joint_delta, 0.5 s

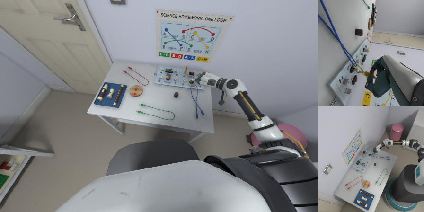R joints 3 52 103 93 -35 -108, 544 -374 101, 84 -9 -53, 17 98 11, 1, tips 19 34 107, 19 54 109, 6 45 63, -11 42 56, -22 42 51. Torso joints 278. Base. Head -9 57. Camera 102 -16 637, 46 -8 -88, -16 -99 1

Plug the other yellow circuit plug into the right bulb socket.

R572418378499494302499t499509494i503486491m500499500r500500500l500500500
